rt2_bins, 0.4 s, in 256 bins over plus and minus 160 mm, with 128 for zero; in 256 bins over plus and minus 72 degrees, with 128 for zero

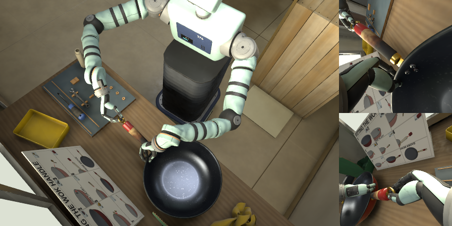R 638 -50 149, -11 97 -21, 84 -2 -53, 0, tips 14 34 104, 17 45 105, 4 45 104. L 702 139 83, 46 28 -84, -11 96 26, 0, tips 13 -34 103, 18 -43 104, 4 -43 103. Base. Camera 905 305 1070, -39 -20 -90, -55 83 6

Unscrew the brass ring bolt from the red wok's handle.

0 126 110 134 129 176 111 207 127 122 129 128 136 128 128 136 129 128 128 128 128 128 128 254 128 128 128 128 128 128 128 128 128 128 128 128
